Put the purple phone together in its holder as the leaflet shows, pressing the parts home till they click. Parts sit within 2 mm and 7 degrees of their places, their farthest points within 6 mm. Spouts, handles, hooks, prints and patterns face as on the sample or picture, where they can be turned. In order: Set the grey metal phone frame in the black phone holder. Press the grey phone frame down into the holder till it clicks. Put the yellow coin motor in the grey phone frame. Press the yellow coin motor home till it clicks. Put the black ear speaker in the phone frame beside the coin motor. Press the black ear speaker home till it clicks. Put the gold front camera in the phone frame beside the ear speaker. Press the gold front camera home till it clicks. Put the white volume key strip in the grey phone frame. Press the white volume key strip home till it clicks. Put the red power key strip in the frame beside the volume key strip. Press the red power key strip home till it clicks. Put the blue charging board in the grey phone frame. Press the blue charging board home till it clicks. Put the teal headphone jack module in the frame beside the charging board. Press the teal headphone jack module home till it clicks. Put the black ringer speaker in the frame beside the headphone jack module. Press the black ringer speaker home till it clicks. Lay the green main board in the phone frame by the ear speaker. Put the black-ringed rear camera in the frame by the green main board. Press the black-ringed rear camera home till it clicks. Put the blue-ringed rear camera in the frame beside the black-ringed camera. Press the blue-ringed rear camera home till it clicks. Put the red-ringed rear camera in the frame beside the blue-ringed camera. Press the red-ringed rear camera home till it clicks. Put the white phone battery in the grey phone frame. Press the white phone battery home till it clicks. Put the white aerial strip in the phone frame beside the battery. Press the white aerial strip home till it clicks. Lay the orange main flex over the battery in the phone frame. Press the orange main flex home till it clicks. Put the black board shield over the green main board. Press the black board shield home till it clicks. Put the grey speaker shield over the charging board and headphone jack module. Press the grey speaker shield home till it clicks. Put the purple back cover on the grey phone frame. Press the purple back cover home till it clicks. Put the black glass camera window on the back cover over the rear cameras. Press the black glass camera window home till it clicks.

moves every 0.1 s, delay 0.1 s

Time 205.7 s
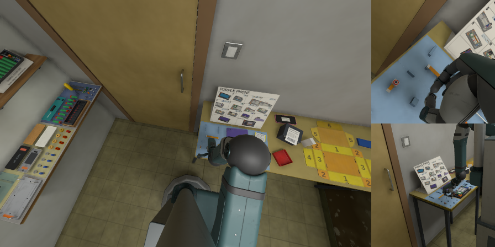C566 R545718301502600500518500598002t518533606i518558608m507544566e542577263 E600566

B548500499
B540500500
B525500500
hold
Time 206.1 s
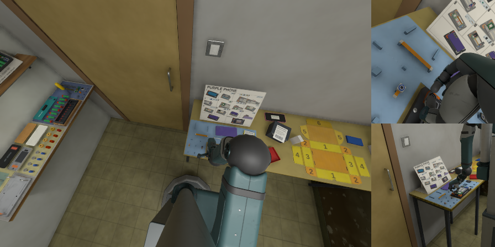C566 R543718302500600500519500598002t518533606i518558608m507544566e539578263 E600566

hold
hold
hold
hold
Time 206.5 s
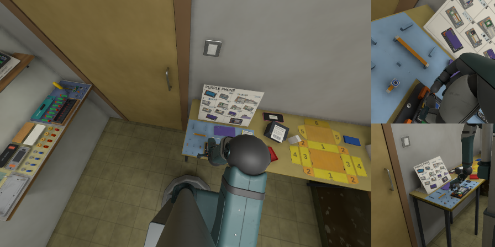C566 R544718301501600500519500598002t518533606i518558608m507544566e541577263 E600566

hold
hold
R505504504500501500500
R510507507500502500500
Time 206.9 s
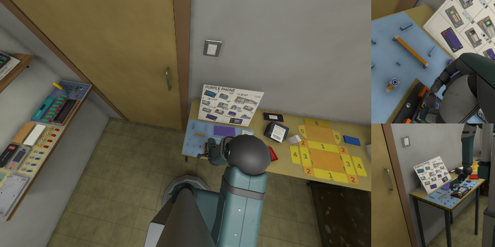C566 R544718301501600500519500598002t518533606i518558608m507544566e540577263 E600566

R508506505
hold
hold
hold
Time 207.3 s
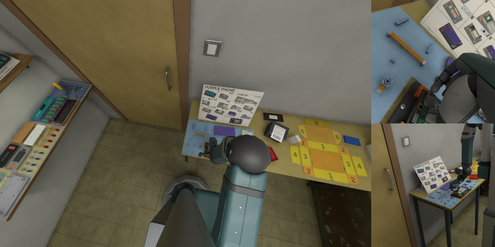C566 R546720303500600500521500598002t518533606i518558608m507544566e542580263 E600566

R500503500
R500506499
R500506499500499499500
R500504500t500501499
